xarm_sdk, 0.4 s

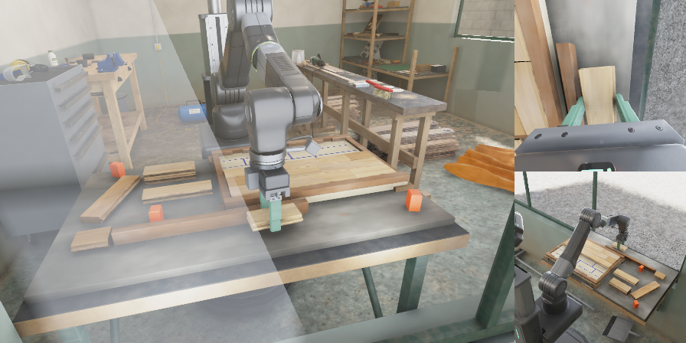R 740 -23 845, 0 0 -100, 100 5 0, 55. Base. Camera 1297 -157 1226, -88 18 -43, 22 97 -5
arm.set_servo_cartesian([740.3, -23.2, 845.5, -180.0, 0.0, 92.6])
arm.set_gripper_position(426)
base.move(0.0, 0.0, 0.0)

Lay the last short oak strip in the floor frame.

arm.set_servo_cartesian([679.2, -22.8, 885.1, -180.1, 0.0, 120.3])
arm.set_gripper_position(349)
base.move(-0.1, -0.1, 0.0)
